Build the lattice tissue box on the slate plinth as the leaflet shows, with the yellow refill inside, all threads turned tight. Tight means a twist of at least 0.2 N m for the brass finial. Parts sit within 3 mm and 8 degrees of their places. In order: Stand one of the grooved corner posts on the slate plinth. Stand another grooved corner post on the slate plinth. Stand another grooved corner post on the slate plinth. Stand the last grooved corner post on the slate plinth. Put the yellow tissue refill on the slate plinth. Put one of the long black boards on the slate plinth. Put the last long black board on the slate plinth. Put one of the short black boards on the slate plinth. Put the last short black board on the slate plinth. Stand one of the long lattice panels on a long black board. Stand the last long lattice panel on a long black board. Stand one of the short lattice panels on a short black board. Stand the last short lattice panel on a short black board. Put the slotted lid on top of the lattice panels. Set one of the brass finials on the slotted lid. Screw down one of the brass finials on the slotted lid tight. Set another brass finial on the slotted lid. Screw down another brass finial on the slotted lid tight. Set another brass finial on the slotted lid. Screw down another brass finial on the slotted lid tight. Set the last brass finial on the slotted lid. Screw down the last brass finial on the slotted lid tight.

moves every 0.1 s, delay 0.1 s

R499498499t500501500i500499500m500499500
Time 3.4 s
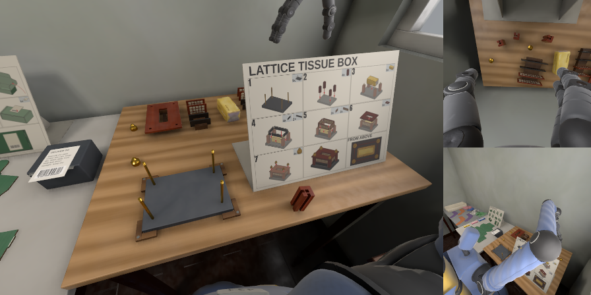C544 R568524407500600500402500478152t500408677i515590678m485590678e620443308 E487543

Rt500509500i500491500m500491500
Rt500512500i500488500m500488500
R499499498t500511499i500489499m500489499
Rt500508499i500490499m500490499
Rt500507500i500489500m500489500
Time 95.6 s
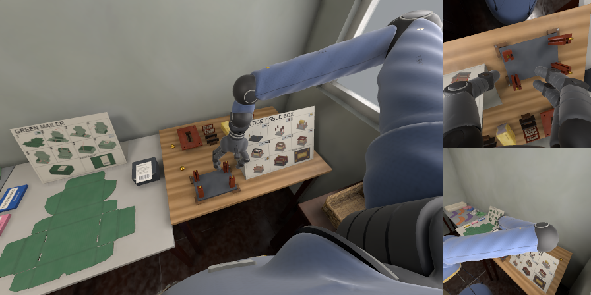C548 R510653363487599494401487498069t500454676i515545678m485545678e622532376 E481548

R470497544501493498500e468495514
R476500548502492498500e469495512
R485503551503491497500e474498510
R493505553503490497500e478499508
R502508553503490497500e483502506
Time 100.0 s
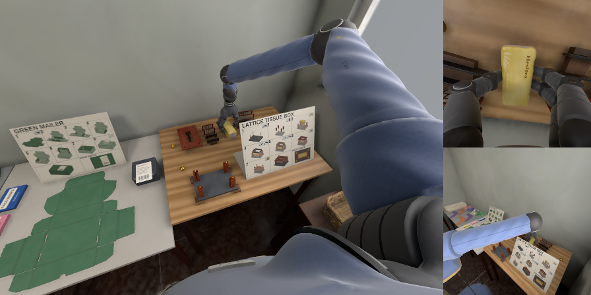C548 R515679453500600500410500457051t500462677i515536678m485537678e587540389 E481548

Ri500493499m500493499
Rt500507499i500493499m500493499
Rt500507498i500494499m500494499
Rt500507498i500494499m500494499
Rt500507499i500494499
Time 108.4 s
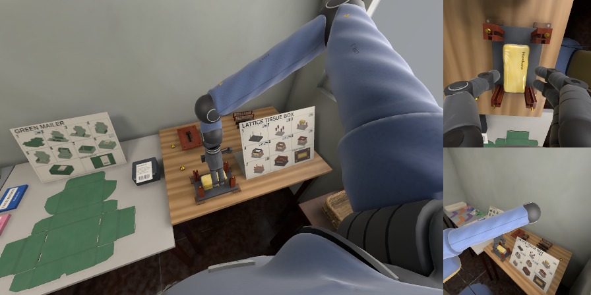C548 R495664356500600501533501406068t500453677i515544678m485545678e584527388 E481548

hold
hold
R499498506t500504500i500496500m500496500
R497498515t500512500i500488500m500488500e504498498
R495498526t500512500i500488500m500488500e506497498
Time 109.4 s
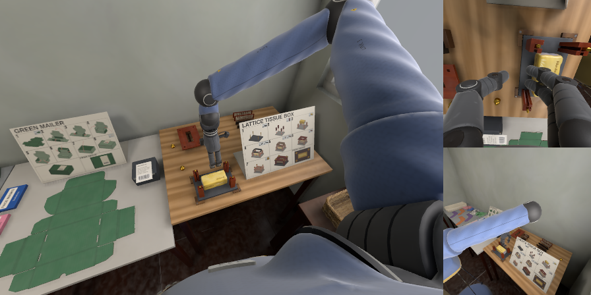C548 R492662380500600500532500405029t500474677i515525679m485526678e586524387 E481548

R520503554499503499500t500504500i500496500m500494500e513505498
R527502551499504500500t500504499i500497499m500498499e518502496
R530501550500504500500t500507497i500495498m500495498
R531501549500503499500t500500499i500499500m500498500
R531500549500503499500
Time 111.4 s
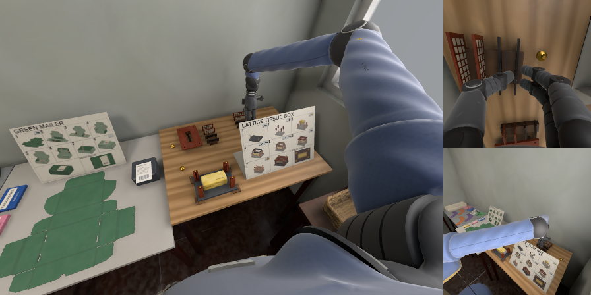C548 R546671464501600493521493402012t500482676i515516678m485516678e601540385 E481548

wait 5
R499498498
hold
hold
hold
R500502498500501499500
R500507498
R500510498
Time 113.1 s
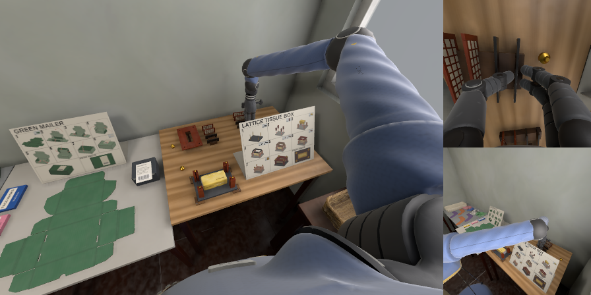C548 R546678464502600493520493402012t500482676i515516678m485516678e599544386 E481548

hold
hold
Rt500504501i500495500m500495500
hold
Rt500504500i500494500m500495500
Rt500506500i500494500m500495500
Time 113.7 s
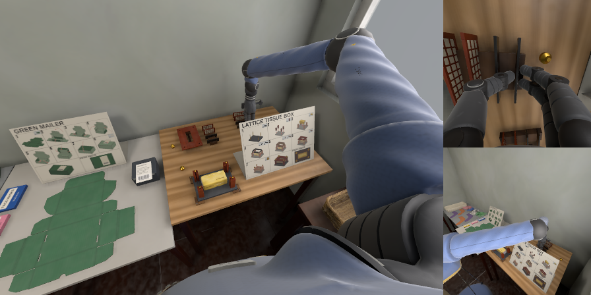C548 R546678464502600494520493402006t500485677i515513678m485513678e599544386 E481548

Rt500501500i500495500m500495500
Rt500507497i500495497m500495498
Rt500514493i500490494m500490495
Rt500520490i500486493m500487493
hold
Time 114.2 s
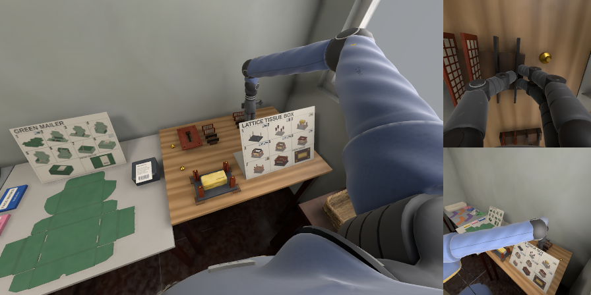C548 R546678464502600494520493402000t500487677i515510678m485510678e599544386 E481548

Rm500486494
Ri500486494
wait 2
R500492499
R499487498
R497482496
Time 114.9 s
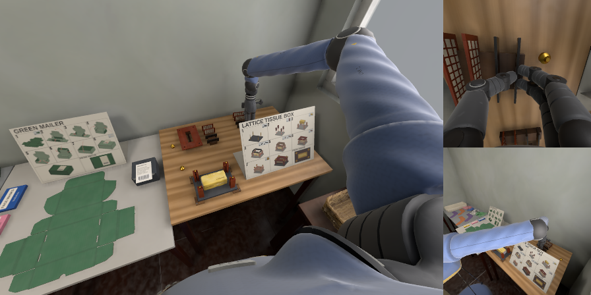C548 R546676464502600494520493402000t500488676i515510678m485510678e600544386 E481548

R493481491
R484480482
R475481472
R467480464e500490499
R464479460499499500500e499489499
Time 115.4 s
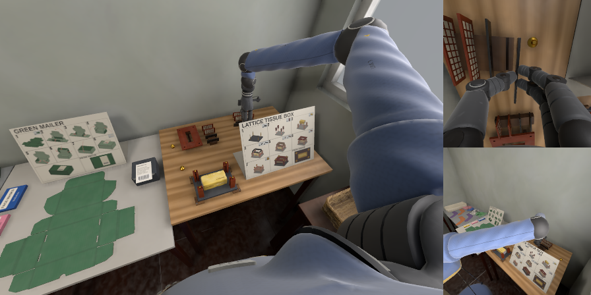C548 R538667454502600494520494402000t500488676i515510678m485510678e603538384 E481548

R464478458e499490499
R465480456499499500500e497492500
R466479455499498500500e497492500
R468480454e496491500
R469480453499498500500
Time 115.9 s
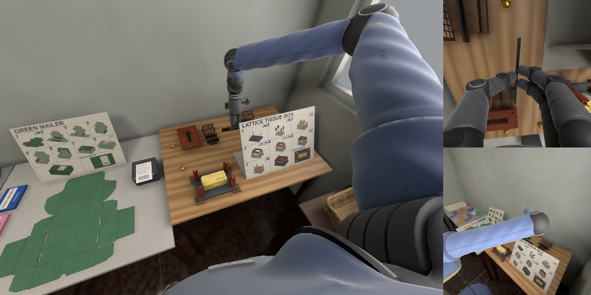C548 R519656431502600495522494403000t500488676i515510678m485510678e604531383 E481548

R469481452499497500500
R470483451498497500500
R472484450498497500500e487483501
R475486448499496500500e485476500
R478489445499496500500e488482500
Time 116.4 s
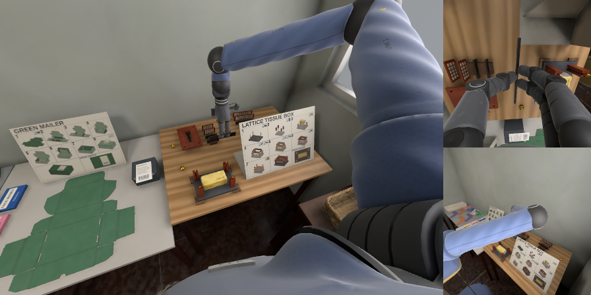C548 R504647405503600495528494404000t500488676i515510678m485510678e600524383 E481548

R483495443499497500500
R489502442499498500500
R493506443499498500500
R496509443e496507504
R499509445e495508504
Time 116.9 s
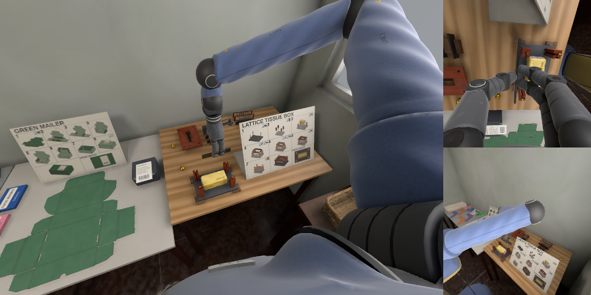C548 R497647374503600495532495406000t500488676i515510678m485510678e594520384 E481548

R500508449e496508504
R500506455e493506503
R501506461e493506503
R500504471
R500502481
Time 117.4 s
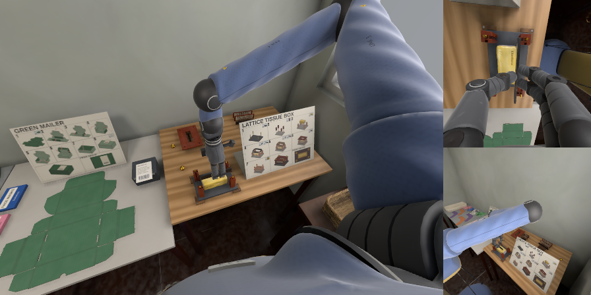C548 R498652350503600495532494406000t500488676i515510678m485510678e588522387 E481548

R500500490499500500500
hold
hold
hold
hold
R499499499
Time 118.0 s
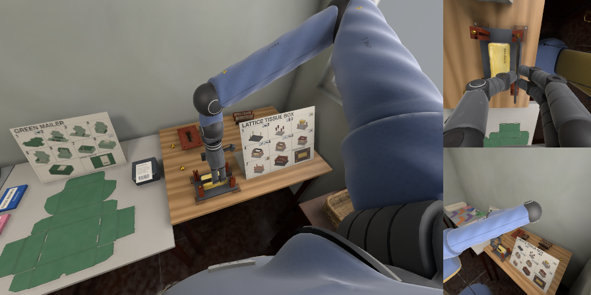C548 R498652346503600494532493406000t500488676i515510678m485510678e587523387 E481548

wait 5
R499500499
hold
hold
hold
R500503498500499500500
R501508497500498499500
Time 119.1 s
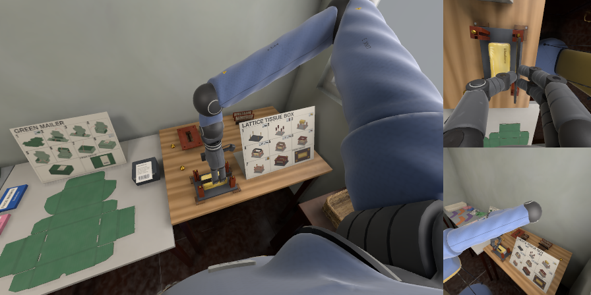C548 R498653346503600494532493406000t500488676i515510678m485510678e586524387 E481548

R501510498501499498500
R499510498501500498500
R499508498
R499505499
R499502499
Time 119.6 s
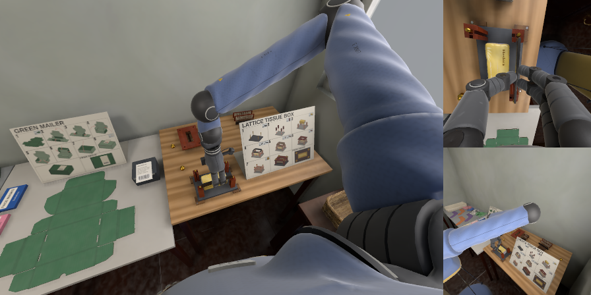C548 R499658346506600494534493406000t500488676i515510678m485510678e583527389 E481548

R498500498
hold
R499500498500500501500
hold
R500500499500499501500
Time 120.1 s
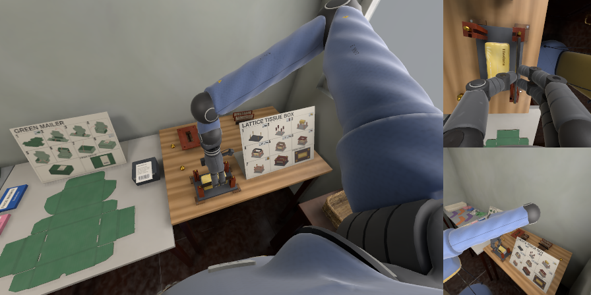C548 R498659346505600495534493406000t500488676i515510678m485510678e583528389 E481548

R499500499500500501500
R500500498499502501500
R500500498499501501500
R500500499500499501500
Rm500485493
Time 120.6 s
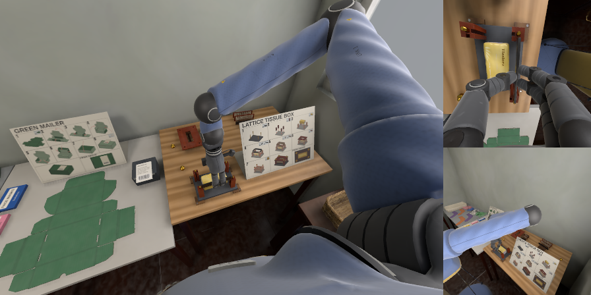C548 R498660346503600493533493406000t500488676i515510678m485510678e586530389 E481548

hold
hold
hold
hold
R499504499
R499508498
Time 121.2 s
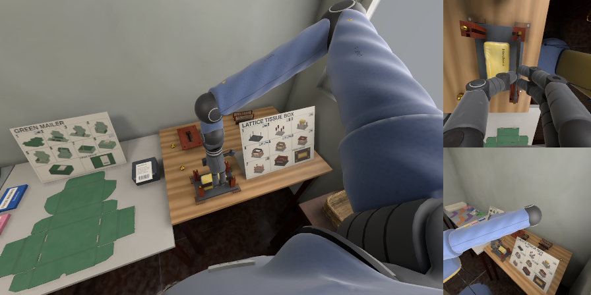C548 R498660346503600494534493406000t500488676i515510678m485510678e586530389 E481548

R499511498e497507501
R499511499
R499508498
R499505498
R499502499
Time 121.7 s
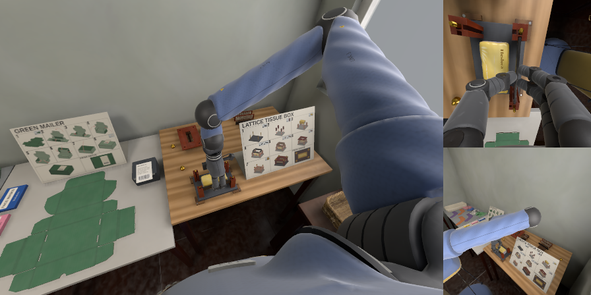C548 R498666346503600494534493406000t500488676i515510678m485509678e584534389 E481548

hold
hold
R499499499500500499500t500513494i500489496m500489495
Rt500505498i500496498m500496498
Rt500499500i500501500m500501500
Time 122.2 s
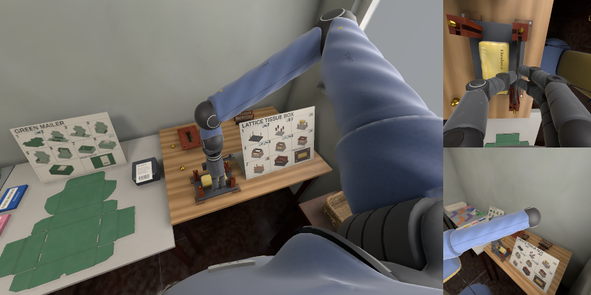C548 R498667346504600494534493406000t500488676i515510678m485510678e583534390 E481548

Rt500498500i500502500m500502500
Rt500497500i500503500m500503500
Rt500497500i500503500m500503500
Rt500497500
Ri500503500m500503500
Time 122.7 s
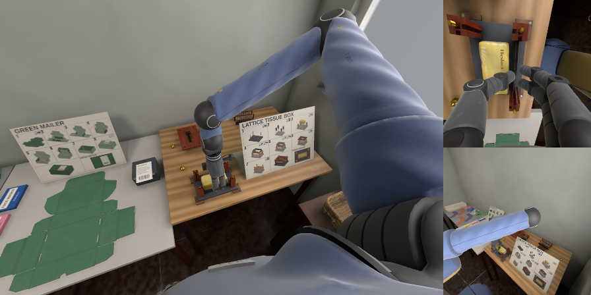C548 R498667346504600494534493406007t500484676i515514678m485513678e583534390 E481548

hold
Rm500502500
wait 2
R499497498
R500491498
R500484499
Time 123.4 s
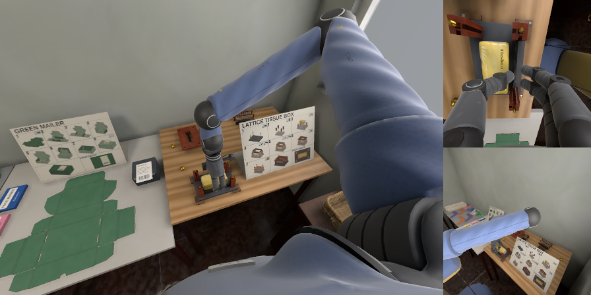C548 R498666346504600494534493406011t500482676i515516678m485516678e583534390 E481548

R499476501
R498473506
R496485523e512488496
R494501541e508499497
R492509553e507505499
